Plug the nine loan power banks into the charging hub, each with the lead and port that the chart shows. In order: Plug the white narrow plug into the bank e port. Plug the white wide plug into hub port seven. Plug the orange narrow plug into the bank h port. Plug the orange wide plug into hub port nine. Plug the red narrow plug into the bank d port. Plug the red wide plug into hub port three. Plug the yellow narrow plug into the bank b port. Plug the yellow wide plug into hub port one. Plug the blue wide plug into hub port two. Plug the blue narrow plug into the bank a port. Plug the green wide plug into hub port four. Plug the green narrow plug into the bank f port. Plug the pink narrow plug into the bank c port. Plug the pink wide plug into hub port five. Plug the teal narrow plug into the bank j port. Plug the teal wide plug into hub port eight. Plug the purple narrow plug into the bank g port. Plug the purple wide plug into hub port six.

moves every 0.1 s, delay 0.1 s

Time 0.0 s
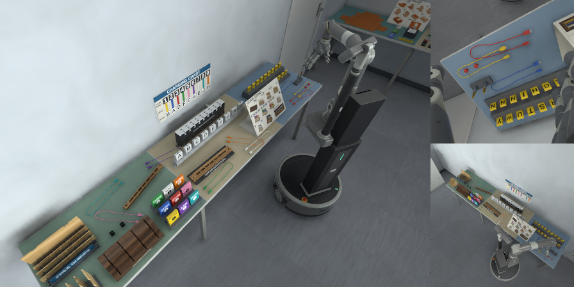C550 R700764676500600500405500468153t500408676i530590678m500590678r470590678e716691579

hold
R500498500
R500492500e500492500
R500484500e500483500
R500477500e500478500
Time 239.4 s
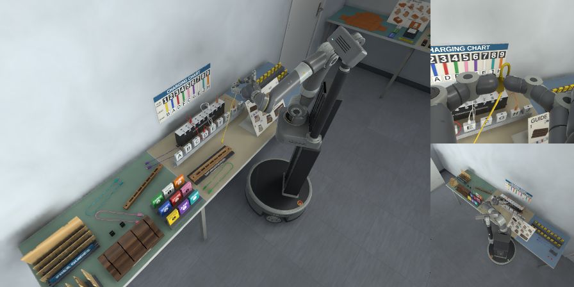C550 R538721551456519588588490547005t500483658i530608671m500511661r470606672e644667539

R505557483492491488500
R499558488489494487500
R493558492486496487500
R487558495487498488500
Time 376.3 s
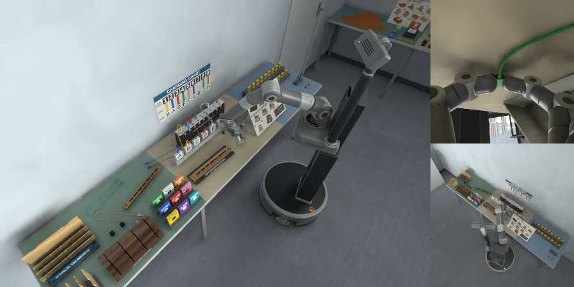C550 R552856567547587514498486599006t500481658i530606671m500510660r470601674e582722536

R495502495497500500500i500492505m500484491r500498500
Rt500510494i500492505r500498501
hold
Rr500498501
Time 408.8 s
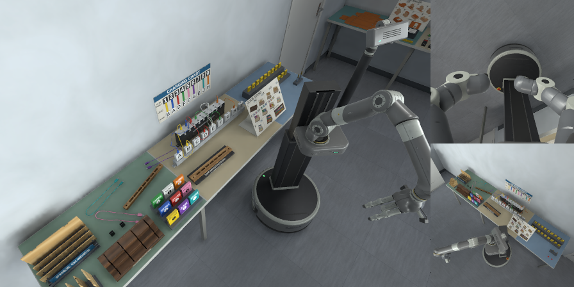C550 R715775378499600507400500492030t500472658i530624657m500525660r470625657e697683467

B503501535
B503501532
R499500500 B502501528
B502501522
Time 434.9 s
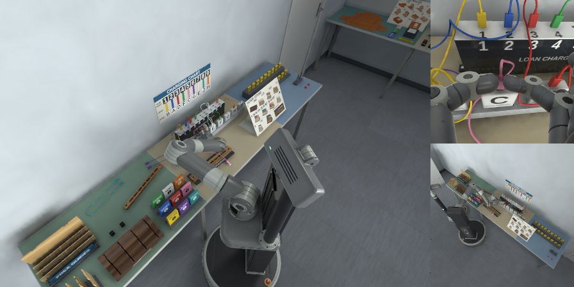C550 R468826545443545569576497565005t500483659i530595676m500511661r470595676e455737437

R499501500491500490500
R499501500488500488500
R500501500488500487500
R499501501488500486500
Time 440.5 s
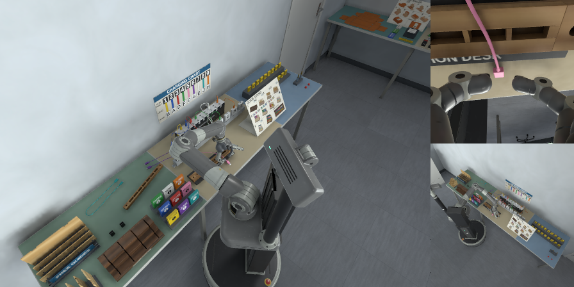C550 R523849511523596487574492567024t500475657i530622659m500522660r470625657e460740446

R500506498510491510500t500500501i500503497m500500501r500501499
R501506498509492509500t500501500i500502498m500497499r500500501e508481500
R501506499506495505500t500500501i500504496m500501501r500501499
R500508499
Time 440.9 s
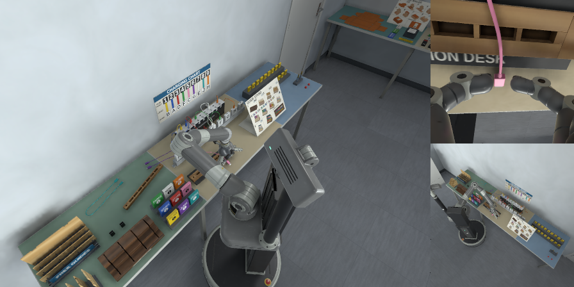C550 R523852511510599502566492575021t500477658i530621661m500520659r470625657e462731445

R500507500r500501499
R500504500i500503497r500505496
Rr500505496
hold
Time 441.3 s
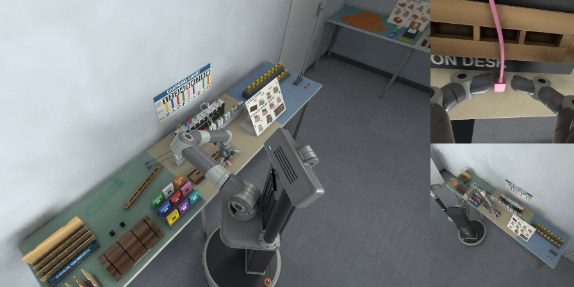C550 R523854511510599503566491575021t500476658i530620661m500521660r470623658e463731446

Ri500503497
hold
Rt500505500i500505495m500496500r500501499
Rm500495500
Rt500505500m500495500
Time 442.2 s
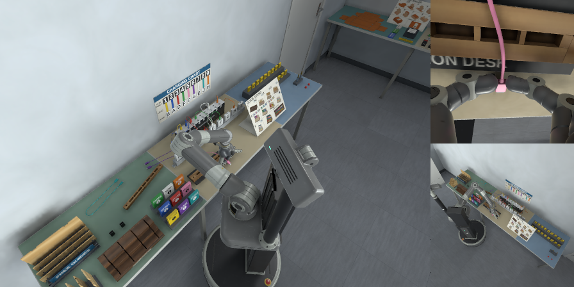C550 R523854511510599503566491575009t500482659i530619662m500514660r470623659e462731446

Rt500504496i500504496m500492495r500500499
Rt500509493i500501500m500485490r500496503
Rt500513492i500497503m500479486r500493506
Rt500513492i500494505r500493506
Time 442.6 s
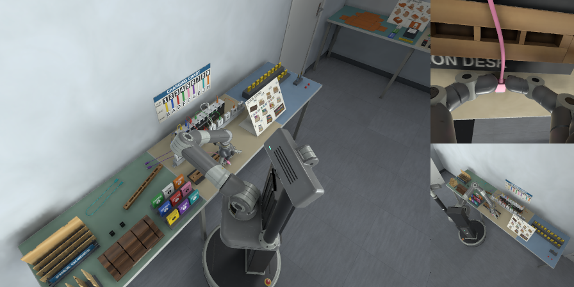C550 R523854511510599503566491575009t500482658i530619662m500514660r470618663e462731446

Rt500514492i500492506m500478487r500494504
Rt500515491i500493505r500495504
Ri500494504r500496503
Ri500495504r500494504
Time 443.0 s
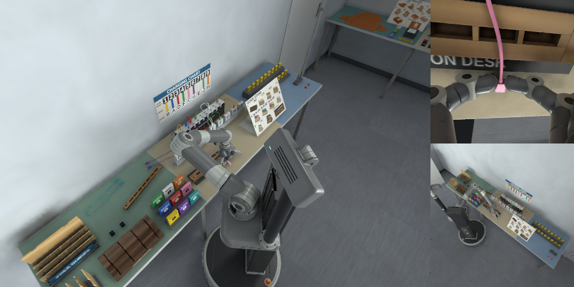C550 R523854511510599503566491575008t500482659i530613667m500513660r470610668e462731446

R499500498r500497502
R499488499500498502500
R498474501501495504500r500499500
R498464503503488509500
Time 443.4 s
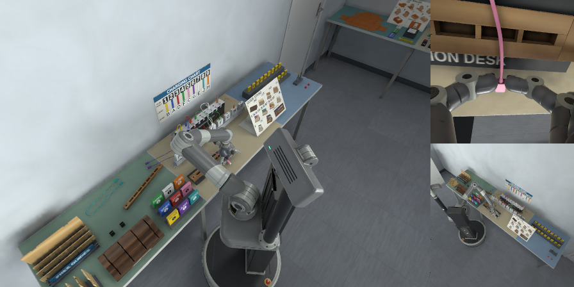C550 R523850511508600504564491576008t500482659i530610669m500513660r470607671e463729445

R496461506505481514500
R496461508507478517500i500498501r500496502e547446506
R496463509509478518500m500478486r500494503
R494464509510481520500
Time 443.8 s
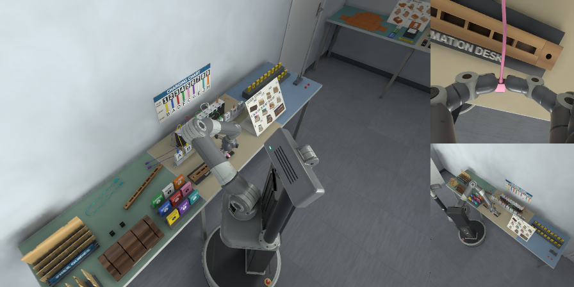C550 R520834514485598513542495591008t500482659i530607671m500513661r470604672e478708445

R495464510512484521500i500497502r500495502
R495462510516488521500i500496502r500496502
R493461510519493520500r500496502
R491461509522500519500
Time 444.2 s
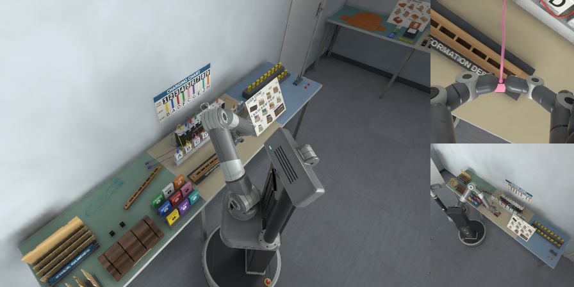C550 R517817519454585526524483596008t500482659i530604673m500513660r470597675e501691447

R490462510524505517500i500497501r500497501e525482486
R488463513525509513500i500496502e512485483
R484465517524513510500
R478468524522514508500i500496502
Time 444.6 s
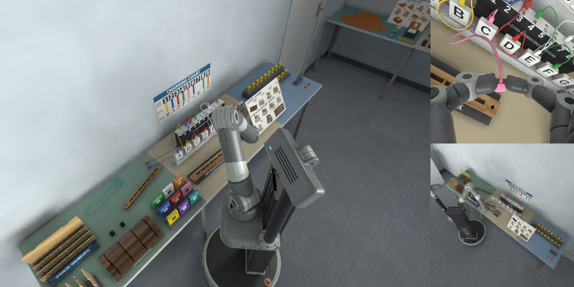C550 R512800525442558557537457582008t500482659i530600674m500513660r470594677e513683440

R471472532520513505500
R465480540514510502500
R461487545508507501500
R460490547i500498501
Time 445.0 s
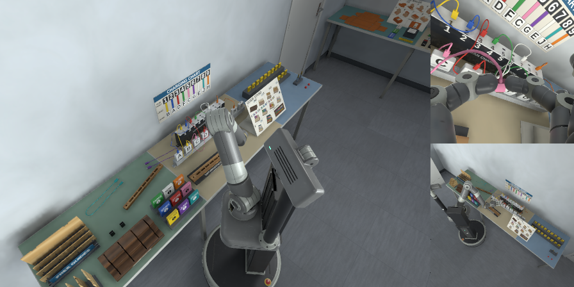C550 R499789540450538578552441562008t500482659i530597676m500513660r470594676e506682436

R461491547
R461491547
R460494546499501501500e485517513
R461505542495501505500
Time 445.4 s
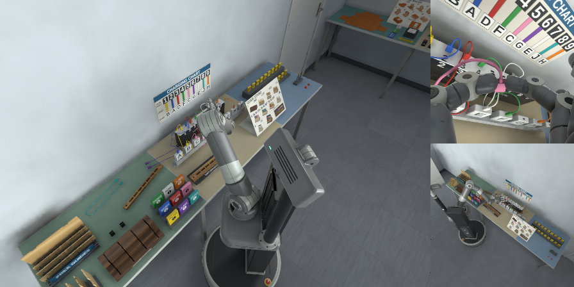C550 R483785561451537579553441560008t500482659i530595676m500513660r470594676e497688439

R464515537490501510500
R465521536485500513500
R467522537483500515500
R482522540483501515500
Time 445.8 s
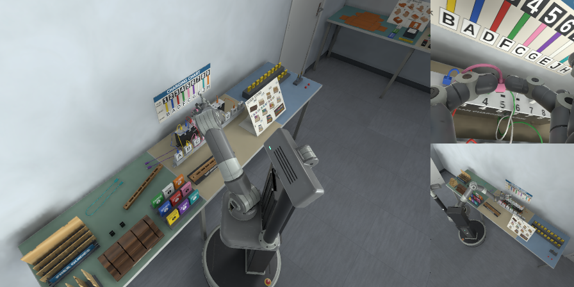C550 R467791578445542573561461569008t500482659i530595676m500513660r470594676e494698450

R499524542483500515500
R516525539485500513500
R524527532487500511500
R520526521492500507500
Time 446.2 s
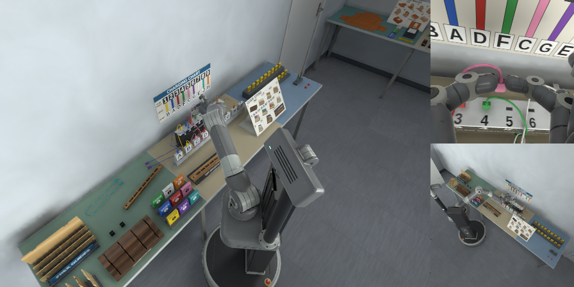C550 R468801595437546563566491574008t500482659i530595676m500513660r470594676e501714467

R512524512497500503500
R504516505
hold
R500504499499501501500
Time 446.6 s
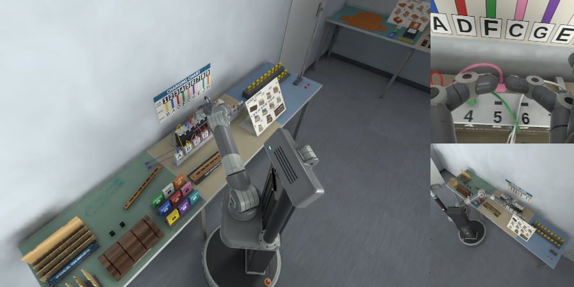C550 R473808600434545560566496575008t500482659i530595676m500513660r470596676e507724475

hold
hold
Ri500508496m500477486r500508496
Ri500513493r500513493
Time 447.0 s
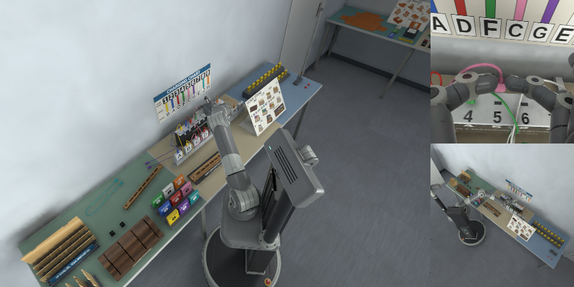C550 R473808600434545561567496575008t500482659i530595676m500513661r470596676e507724475

Ri500513493r500513493
R501503500i500513492r500513492
Ri500512492r500512492
Ri500512491r500512492
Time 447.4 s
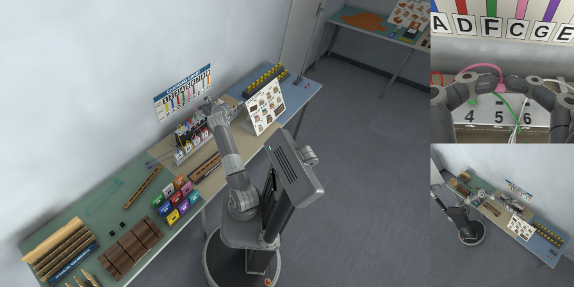C550 R472809600434545560566497575008t500482659i530611668m500513661r470607670e507724475

Ri500509493r500512491
Ri500507494r500512491
hold
hold
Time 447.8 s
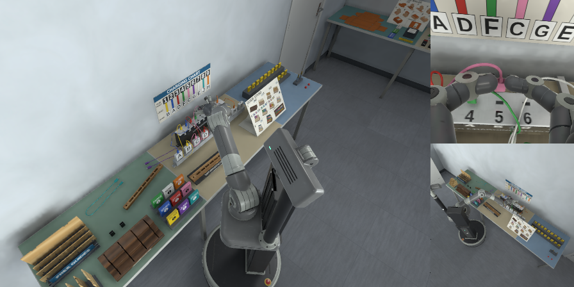C550 R473809600434545560567497575008t500482659i530622659m500513661r470617662e507725475

hold
hold
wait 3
R499499500
hold
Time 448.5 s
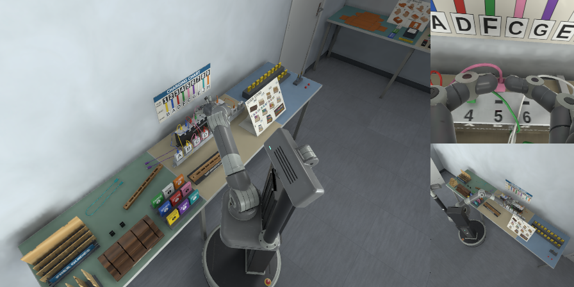C550 R473809600434545560567498574008t500482659i530621660m500513661r470621660e507724475

hold
R500500499
R500501499
R501507499
R502514499
R503518499
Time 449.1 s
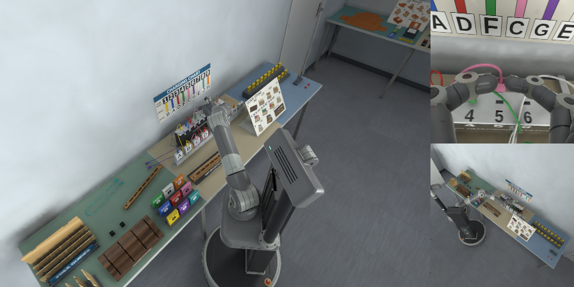C550 R473810599434545560567498574008t500482659i530621660m500513661r470621660e507725475

R502517498
R501511498
R501506499
R500505500
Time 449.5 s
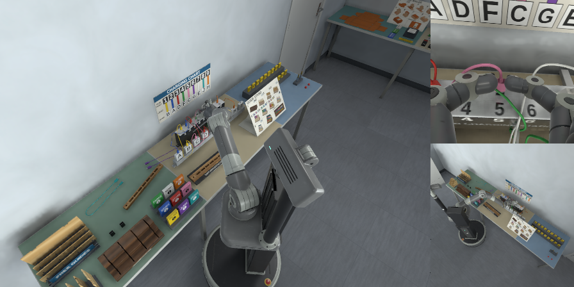C550 R474817599434545560567498574008t500482659i530621660m500513661r470621660e507728477

R500504500
R500503500
R500504500
hold
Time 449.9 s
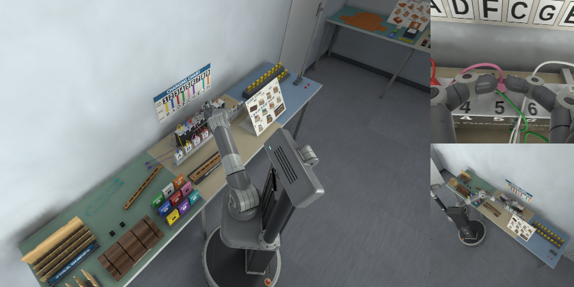C550 R474818599434545560567498574008t500482659i530621660m500513661r470621660e507729478

R500504500
R500504499
hold
hold
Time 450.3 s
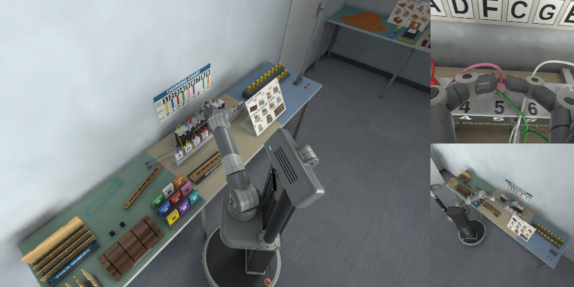C550 R474818599434545561567497574008t500482659i530621660m500513661r470621660e507730478

hold
R499504500494500495500t500507496m500491495r500501500
R499504500490501489500t500512493i500498501m500484490r500497503
R498504501489501487500t500516490i500494505m500477485r500492506
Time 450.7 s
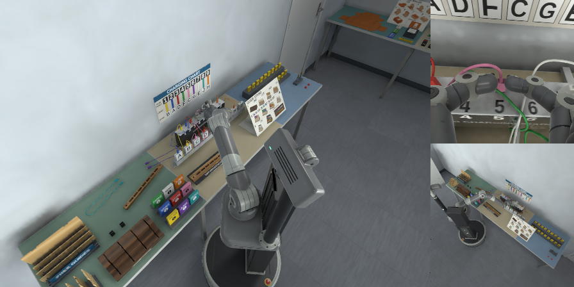C550 R474818599436549559567498574008t500482659i530621660m500513661r470622659e507729477

R498503501489501487500t500516491i500492506
R499503502489502487500i500494505r500492506
R499503502489502487500i500495504r500492505
R499503501488502487500i500497502r500492505
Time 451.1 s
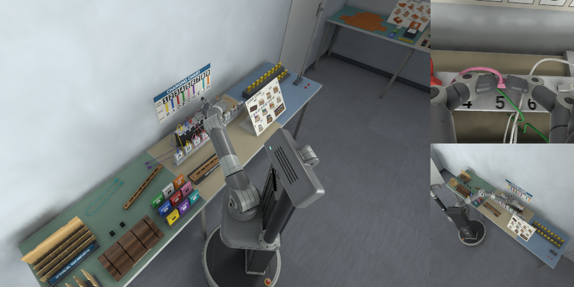C550 R473819599447569550568498574008t500482659i530612668m500513661r470614665e500730475

R500504501489502487500r500492505
R500506501494501491500r500492505
R500509500r500492505
R501511500i500501499r500491504
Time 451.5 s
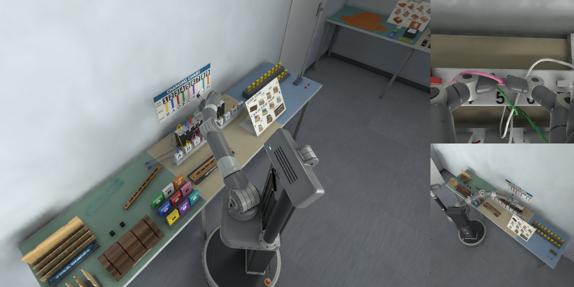C550 R473819599461583540569497573008t500482659i530607671m500513661r470604671e497737476

R500513500501500499500
R500514501
R500515500
R500515500500501499500
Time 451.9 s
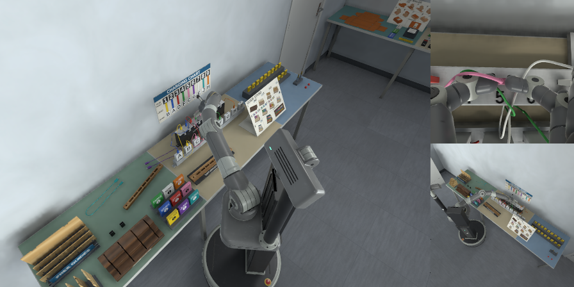C550 R473820599461582542568495573008t500482659i530604673m500513661r470597675e496737476

R500516501
R499516501
hold
hold
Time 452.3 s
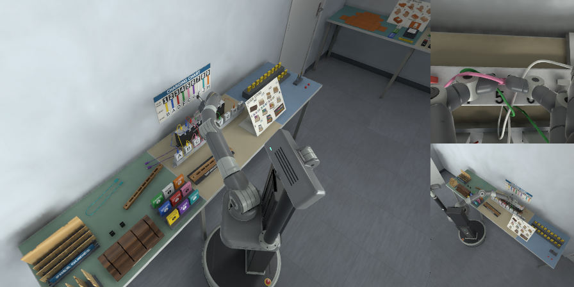C550 R473821599462582542569494573008t500483658i530604673m500514661r470596675e496737476

hold
hold
hold
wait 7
R500510501
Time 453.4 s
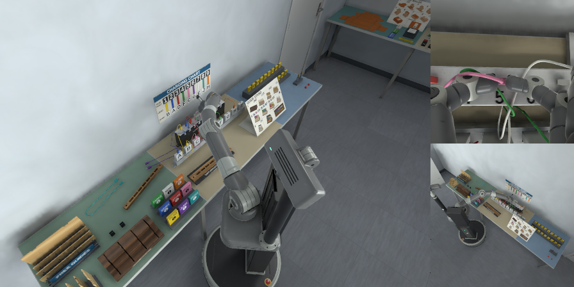C550 R473821599462582542569494573008t500483658i530604673m500514661r470596675e496737475

R500504501
R500502501499500500500
R499501501
hold
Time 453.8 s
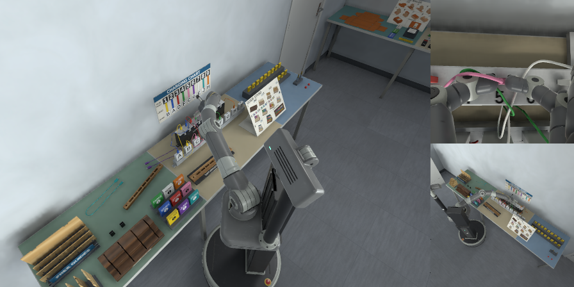C550 R473821599463583541568494573008t500483659i530604673m500514661r470596675e496737475

hold
R500502500t500514491i500504498m500479486r500501500
R500504500t500507495i500508495m500489492r500512494
Rt500500498i500515489m500500497r500517491
Rt500497500i500511492m500505499r500518489
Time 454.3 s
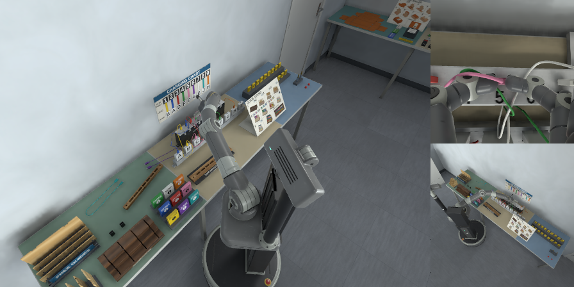C550 R473821599462583541568495573008t500483659i530608670m500514661r470602673e496737475

R500501501t500496500i500510492m500505499r500516489
R500500501t500496500i500513489m500505500r500513490
R499499500t500496500i500513488m500502500
Ri500506494r500505496
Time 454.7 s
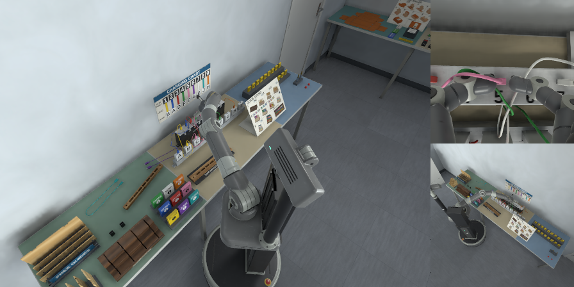C550 R474821599462583541568495573016t500480657i530623659m500519660r470622660e496737476

Ri500499500
Ri500500499
R500499499t500492501i500504496m500504500
R505492492t500489502i500505496m500506500
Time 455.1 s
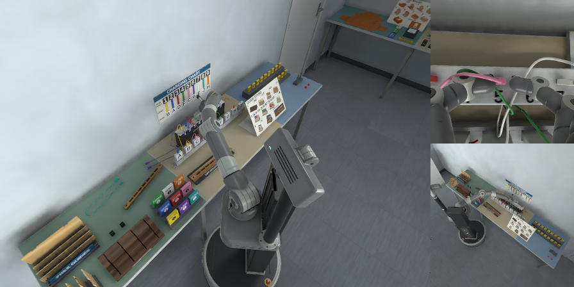C550 R474820599462583541568495573017t500479657i530621661m500519660r470625657e496737476

R512482483t500488502
R518472472500499499500t500491501
R518467463500496499500t500499500i500501499e495453474
R508468455500492497500t500503499
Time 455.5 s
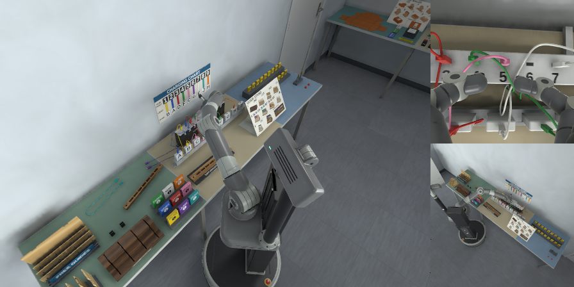C550 R479812590462583542567494574034t500468658i530625657m500525660r470625657e495725470

R497472450500488496500t500505500
R485476447500485496500
R478480447500484495500
R474483448501483494500
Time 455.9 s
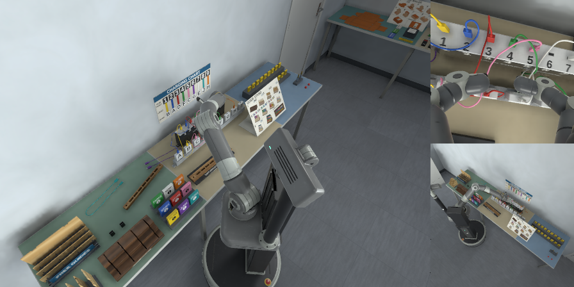C550 R476800568459584536553489584030t500472658i530625657m500525660r470625657e493704455

R473484448501482494500
R472484448501481494500
R472485449502480494500
R468488450502479494500
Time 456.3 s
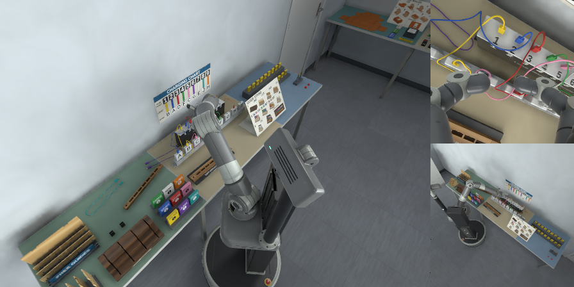C550 R464793545458586529527482595029t500473658i530625657m500525660r470625657e493691439

R465492451502478493500e498486471
R461498454503477492500
R457502457504477492500
R454506460504477492500
